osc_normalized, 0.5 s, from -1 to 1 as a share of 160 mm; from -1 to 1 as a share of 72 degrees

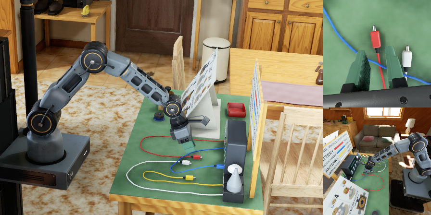R 611 91 50, 42 6 -91, 13 -99 0, 26. Base. Camera 775 -1732 1056, -14 90 -42, 98 18 5

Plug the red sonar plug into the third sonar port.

[0.096, 0.019, -0.164, 0.000, 0.000, -0.007, 0.46, 0.000, 0.000, 0.000]
